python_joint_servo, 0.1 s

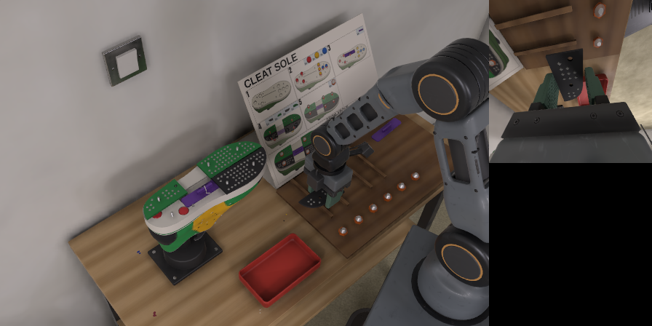R joints 16 20 131 0 29 -87, 383 -95 117, 0 0 -100, -94 33 0, 46. Torso joints 516. Camera 141 633 1118, 34 -54 -77, -85 -52 -1
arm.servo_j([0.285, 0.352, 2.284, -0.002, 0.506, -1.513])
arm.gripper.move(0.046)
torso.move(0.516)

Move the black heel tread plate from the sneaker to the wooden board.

arm.servo_j([0.396, 0.489, 2.257, -0.017, 0.389, -1.610])
arm.gripper.move(0.040)
